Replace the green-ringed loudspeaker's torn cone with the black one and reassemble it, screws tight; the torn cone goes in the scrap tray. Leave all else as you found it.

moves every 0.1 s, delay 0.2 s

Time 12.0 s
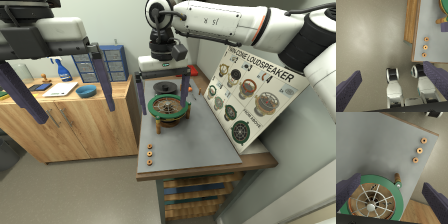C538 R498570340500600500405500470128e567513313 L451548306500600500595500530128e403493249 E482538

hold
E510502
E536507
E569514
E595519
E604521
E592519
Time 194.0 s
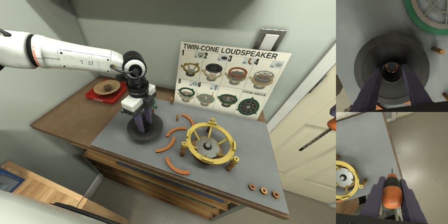C545 R592550293500600500572500431029e622499226 L477608335500600500548500588043e410520309 E515545

L535472487500494500500e526481504
L541472484500493500500e532483505
L544473483500493500500e536483504
L545473483500493500500e538483502
L546478482500493499500e540487501
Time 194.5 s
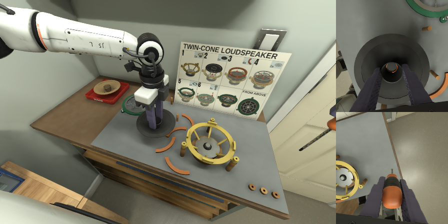C545 R592550293500600500572500431029e622499226 L494594328499600500540500592043e425511311 E515545

L548484482500492499500e542490499
L549491481500492500500e546494498
L550496481500492500500e547497496
L548499482500492499500e545499494
L543502483500493499500e540502493
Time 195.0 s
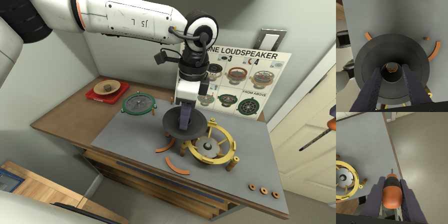C545 R592550293500600500572500431029e622499226 L521585318499600500526500597043e450506310 E515545

L531509488500495499500e529505495
L518517493500497499500
L508521498
L502522500
L500518500
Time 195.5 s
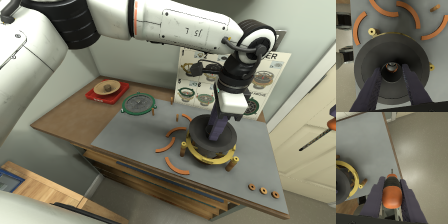C545 R592550293500600500572500431029e622499226 L538590311499600500516500599043e465509308 E515545

L500512500
hold
hold
hold
hold
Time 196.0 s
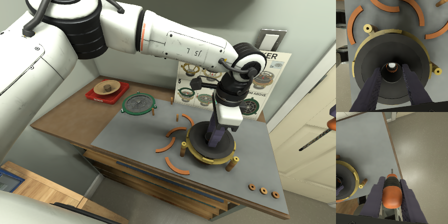C545 R592550293500600500572500431029e622499226 L538597311500600500516500599043e465512309 E515545

L500502500
L500504500
L499507500
L500509500
L500509500
L500507500
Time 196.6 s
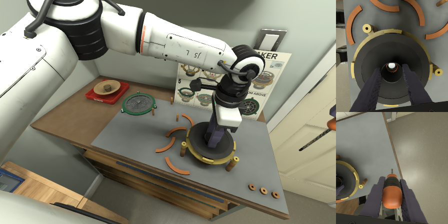C545 R592550293500600500572500431029e622499226 L538599311500600500516500599043e465513309 E515545

L500504500
hold
hold
L500500500500500500513
hold
hold
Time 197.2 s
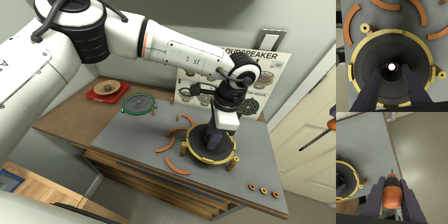C545 R592550293500600500572500431029e622499226 L538601311500600500516500599043e466514309 E515545

hold
hold
hold
L500495500
L499488500
L496480501500498500500
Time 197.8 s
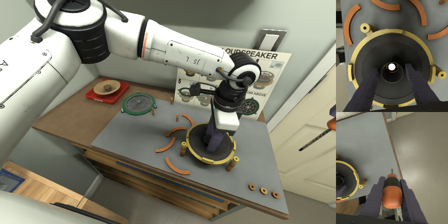C545 R592550293500600500572500431029e622499226 L538601311500600500516500599056e466514309 E515545

L491476501500494500491
L477481501500484500500
L461490503500473500480e463482501
L449497505499466500500e454482500
L444502505499463500487e450484497
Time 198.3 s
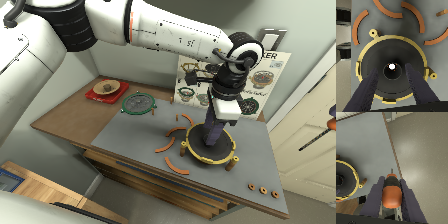C545 R592550293500600500572500431029e622499226 L531591312500600500498500600051e455506309 E515545

L446505504500464500500
L453508503500468501500
L469515502499479501500
L485521502499489501500
L495525501
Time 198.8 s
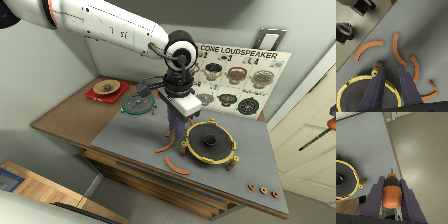C545 R592550293500600500572500431029e622499226 L504594315501600500439500579027e432501307 E515545

L499525500
L500520500
L500513500
L500506500
hold
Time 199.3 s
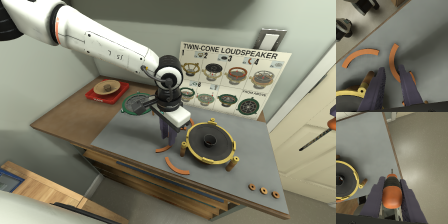C545 R592550293500600500572500431029e622499226 L501606315500600499435500576027e434506310 E515545

hold
L500505500
L500512500500501500500
L500518500
L500520501
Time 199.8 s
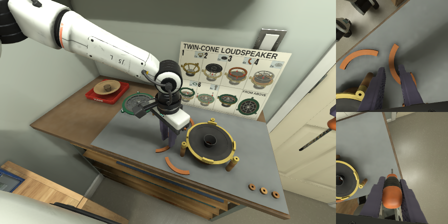C545 R592550293500600500572500431029e622499226 L501608315500600499435500576027e434507311 E515545

L500517500
L500511500
L500505500
hold
hold
